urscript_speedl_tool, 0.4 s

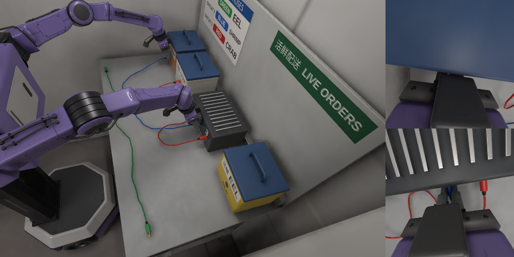R 99 731 583, 39 91 13, 33 0 -95, 14. L -58 731 1064, 33 94 11, 33 0 -94, 14. Base. Camera 797, 9 80 60, 99 -12 0

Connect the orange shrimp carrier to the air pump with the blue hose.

speedl(in_tool([-0.020, -0.003, -0.014, -0.01, -0.01, -0.01]), a=5) # right
rq_move(173) # right
speedl(in_tool([-0.027, -0.004, -0.017, -0.01, -0.01, -0.01]), a=5) # left
rq_move(173) # left
set_base([0.002, 0.000, -0.005])
